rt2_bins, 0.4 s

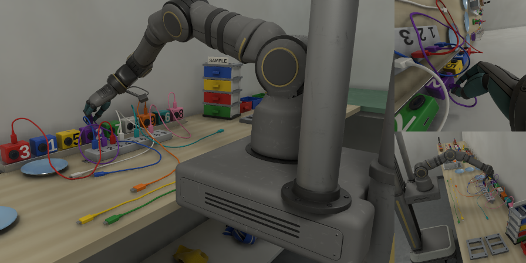R 677 11 90, 59 2 -81, -2 100 1, 2, tips 14 30 105, 13 51 105, 6 37 54. Base. Camera -211 587 326, 62 -74 -26, -77 -64 0

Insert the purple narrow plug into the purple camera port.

0 128 129 127 132 128 127 255 128 131 127 128 125 127 128 129 127 128 128 128
